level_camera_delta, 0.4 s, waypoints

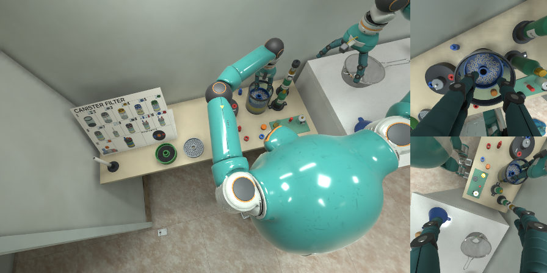R 418 571 480, -1 100 0, -59 0 81, 126, tips 0 -75 146, 12 74 147, -12 74 147. L 203 818 585, -5 100 -1, 97 5 -25, 37, tips 0 44 156, 12 -7 155, -12 -12 157. Base. Camera 988, -8 93 37, 100 8 0

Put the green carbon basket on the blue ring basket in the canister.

R500500500 L496481501500500500504t500504499i500500500m500499500
